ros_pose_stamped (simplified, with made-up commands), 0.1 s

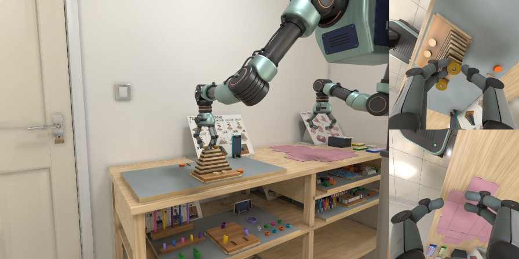R 422 -229 192, 0 0 -100, 87 50 0, 35, tips 0 -26 130, 12 26 131, -12 25 131. L 431 446 153, 0 0 -100, 81 59 0, 24, tips 0 22 146, 12 -19 147, -12 -19 147. Base. Camera -496 835 326, 93 -34 -10, -34 -94 -2
right_pose: {position: {x: 0.4217, y: -0.2291, z: 0.1916}, orientation: {x: -0.502, y: -0.865, z: 0.001, w: 0.000}}
right_gripper: {position: 0.0345}
right_thumb: {thumb_x: 0.0000, thumb_y: -0.0263, thumb_z: 0.1296}
right_index: {index_x: 0.0115, index_y: 0.0258, index_z: 0.1311}
right_middle: {middle_x: -0.0115, middle_y: 0.0249, middle_z: 0.1307}
left_pose: {position: {x: 0.4314, y: 0.4458, z: 0.1525}, orientation: {x: -0.453, y: -0.892, z: 0.000, w: 0.001}}
left_gripper: {position: 0.0240}
left_thumb: {thumb_x: 0.0000, thumb_y: 0.0223, thumb_z: 0.1458}
left_index: {index_x: 0.0115, index_y: -0.0187, index_z: 0.1467}
left_middle: {middle_x: -0.0115, middle_y: -0.0188, middle_z: 0.1465}
base: {forward: 0.0000, left: 0.0000, turn_left: 0.000}

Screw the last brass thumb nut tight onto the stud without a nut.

right_pose: {position: {x: 0.4220, y: -0.2290, z: 0.1916}, orientation: {x: -0.502, y: -0.865, z: 0.000, w: 0.000}}
right_gripper: {position: 0.0346}
right_thumb: {thumb_x: 0.0000, thumb_y: -0.0262, thumb_z: 0.1296}
right_index: {index_x: 0.0115, index_y: 0.0253, index_z: 0.1310}
right_middle: {middle_x: -0.0115, middle_y: 0.0249, middle_z: 0.1306}
left_pose: {position: {x: 0.4314, y: 0.4453, z: 0.1523}, orientation: {x: -0.220, y: -0.975, z: 0.001, w: 0.001}}
left_gripper: {position: 0.0316}
left_thumb: {thumb_x: 0.0000, thumb_y: 0.0252, thumb_z: 0.1453}
left_index: {index_x: 0.0115, index_y: -0.0232, index_z: 0.1467}
left_middle: {middle_x: -0.0115, middle_y: -0.0225, middle_z: 0.1465}
